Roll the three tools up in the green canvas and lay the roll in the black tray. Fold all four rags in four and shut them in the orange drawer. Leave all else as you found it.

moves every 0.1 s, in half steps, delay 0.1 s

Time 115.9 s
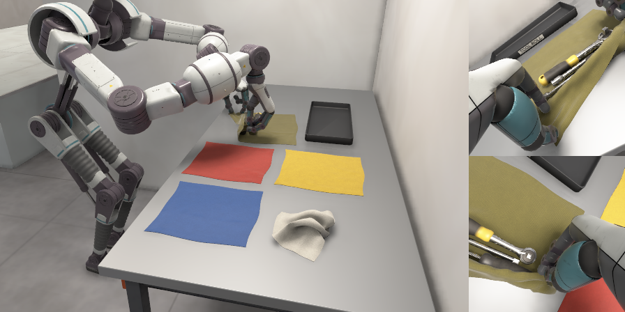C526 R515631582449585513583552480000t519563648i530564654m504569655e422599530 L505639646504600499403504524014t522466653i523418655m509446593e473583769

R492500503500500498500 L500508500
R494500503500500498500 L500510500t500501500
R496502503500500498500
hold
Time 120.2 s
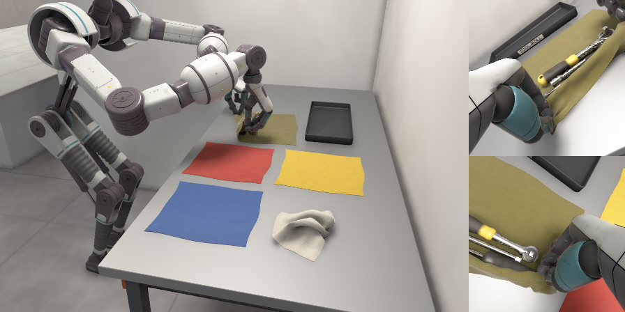C526 R514631583451586512584550479000t519563648i530564654m504569655e421600528 L505640645505600499403505524000t522449651i526434653m509445579e473583768

hold
L502498500501500504500
L502490500501500506500
L504484499501500506500
L506482499501500506500
L508482499501500506500m500500499
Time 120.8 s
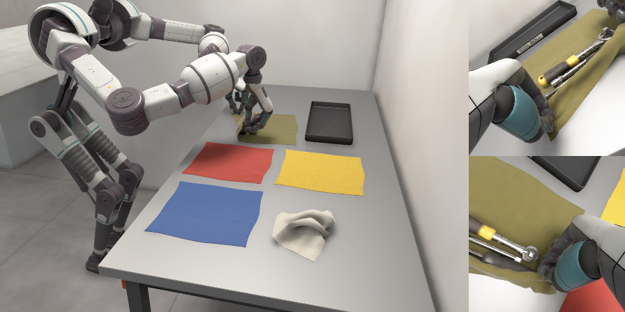C526 R514631583451586512584550479000t519563648i530564654m504569655e421600528 L506639645502600499403502524000t522449651i526435653m509445579e473582768

L508484499503500506500t499505502i498494502m500501514
L508486497503500506500t500501502i499498502
L509486496501500506500
L512486498502500510500t500497501i500503501
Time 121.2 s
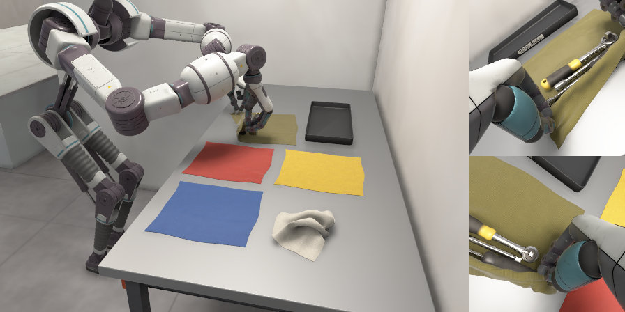C526 R514631583451586512584550479000t519563648i530564654m504569655e421600528 L507635645498600501403498524000t521452653i525431654m509446590e474580767

L514486497504500511500t500499500
L515486495504500511500t501494498i501506498m500500499
Lt501488496i502511496m500501496
Lt501489497
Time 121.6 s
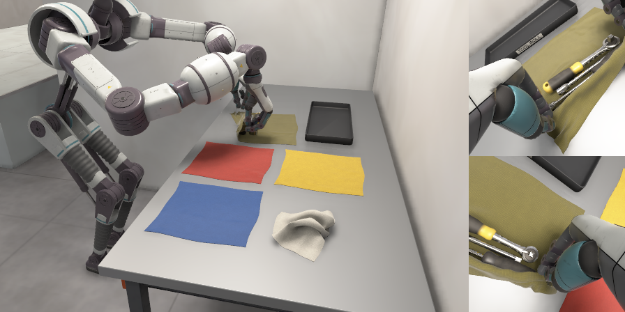C526 R514631583451586512584550479000t519563648i530564654m504569655e421600528 L509632644491600503403490524000t521450653i525433655m509446593e476578764

Lt500496499i500504499m500500496
L498498502t500498499i500502499m500500498
L494500503500496498500t500501500i500499500m500500501
L493500505499494496500t500504500i500497500m500500504
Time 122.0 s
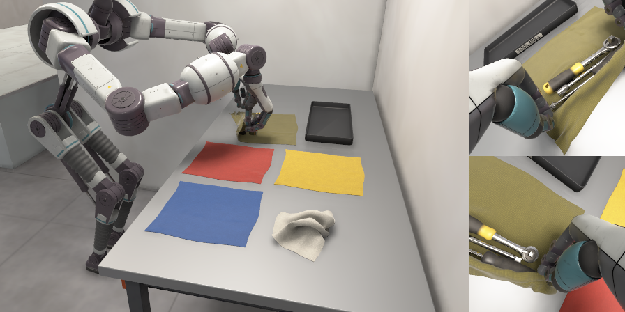C526 R514631583451586512584550479000t519563648i530564654m504569655e421600528 L510632644490599503403489524000t521449653i525433655m509446588e476578764

L491502506499494496500t500508500i499493500m500499505
L491502506499496496500t501504500i500497500
L491504506499494496500t500505500i499495500
L493506505500494498500i500498500
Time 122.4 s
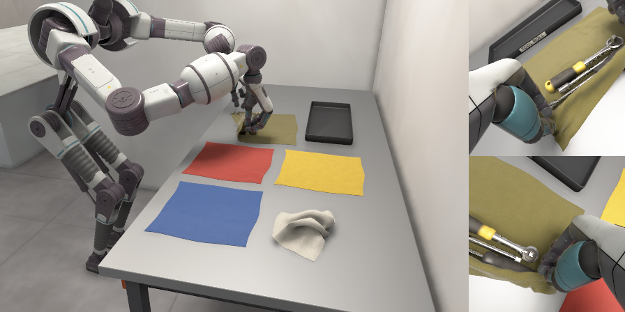C526 R514631583451586512584550479000t519563648i530564654m504569655e421600528 L508632645492600502402492520000t521455653i524428655m509445593e475579765

L493506505500494498500t500505500i499495500
L495504505499496496500t501502500i500498500
L494504503499494496500t500505500i499496500
L496506503499494496500t500502500i500498500
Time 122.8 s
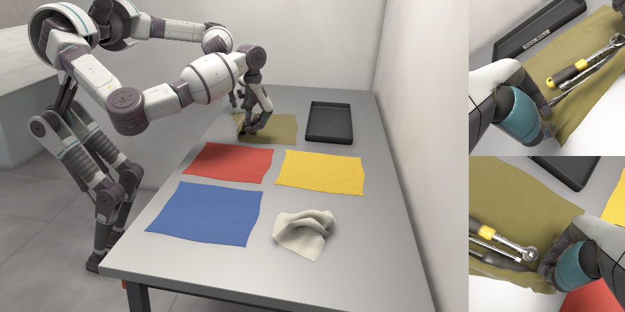C526 R514631583451586512584550479000t519563648i530564654m504569655e421600528 L507633646495600501401494516004t521459653i524424655m509445593e475580766

L496506503499494496500t500505500i499495500
L496506503499496496500t500502500i500498500
L496506501499496496500t500505500i499496500
L498508500500496498500t500506500i499494500
